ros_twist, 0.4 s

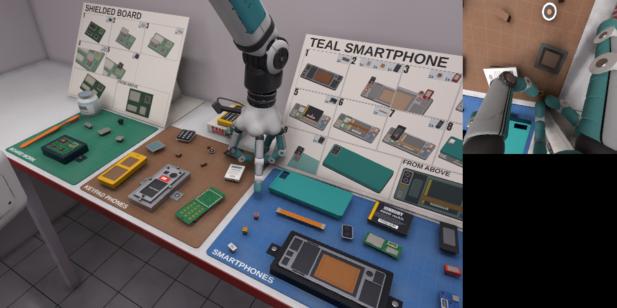R 574 -285 12, -2 4 -100, 52 -85 -5, 18, tips 0 -16 133, 112 -36 129, 10 14 133, -10 14 133, -113 -37 129. Camera -36 -399 472, 78 22 -58, 26 -96 -1

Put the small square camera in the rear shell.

twist: {linear: {x: -0.001, y: 0.000, z: -0.020}, angular: {x: 0.00, y: 0.00, z: 0.00}}
gripper: {position: 0.018}
thumb: {thumb_x: 0.000, thumb_y: 0.000, thumb_z: 0.000}
index: {index_x: 0.000, index_y: 0.000, index_z: 0.000}
middle: {middle_x: 0.000, middle_y: 0.000, middle_z: 0.000}
ring: {ring_x: 0.000, ring_y: 0.000, ring_z: 0.000}
little: {little_x: 0.000, little_y: 0.000, little_z: 0.000}
